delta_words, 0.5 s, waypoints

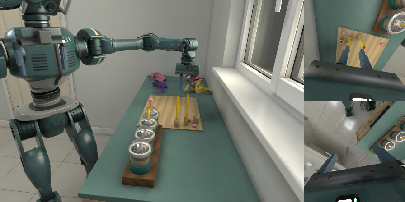R -324 139 625, 0 100 0, 70 0 72, 110. L 173 306 986, -1 100 0, -99 -1 13, 32. Base. Camera 530, 1 36 93, 100 -1 0

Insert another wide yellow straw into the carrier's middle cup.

R right 0 L right 19 away 20 tipaway 0 B500500500
